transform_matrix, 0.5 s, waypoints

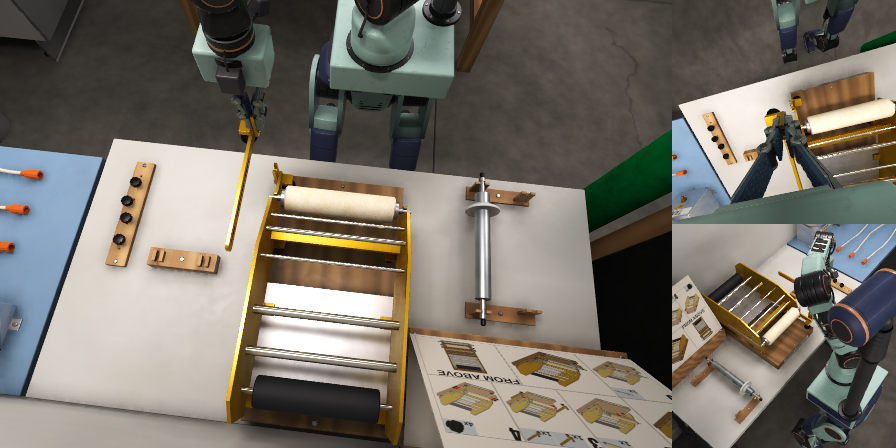R 310 -216 276, 0 -1 -100, 1 100 -1, 5. Base. Camera 699 -42 871, -33 -2 -94, -10 100 1
matrix: -1.000 0.015 0.002 0.310 0.015 1.000 -0.012 -0.216 -0.002 -0.012 -1.000 0.276; gripper: 0.005
base: 0.000 0.000 0.000

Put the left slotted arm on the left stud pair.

matrix: -1.000 0.014 0.006 0.312 0.014 1.000 -0.006 -0.021 -0.006 -0.006 -1.000 0.280; gripper: 0.000
